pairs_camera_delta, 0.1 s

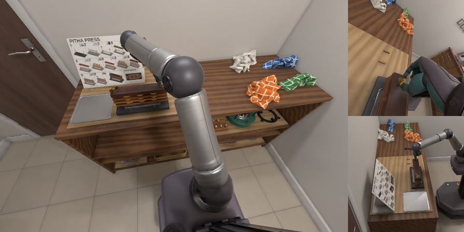R -61 -181 677, 0 60 80, 100 5 -4, 9, tips 12 29 124, 16 63 125, 6 43 73, -10 41 65, -21 39 58. Base. Camera 600, 0 -61 -80

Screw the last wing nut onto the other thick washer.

position x=+0 y=+0 z=+0 rotation rx=+0.0 ry=-2.4 rz=-3.2 grip=-1 thumb thumb_x=+3 thumb_y=+2 thumb_z=+0 index index_x=-1 index_y=+0 index_z=+0 middle middle_x=+0 middle_y=+0 middle_z=-1 ring ring_x=+0 ring_y=+0 ring_z=-1 little little_x=+0 little_y=+0 little_z=+0 | base forward=+0 left=+0 turn_left=+0.0
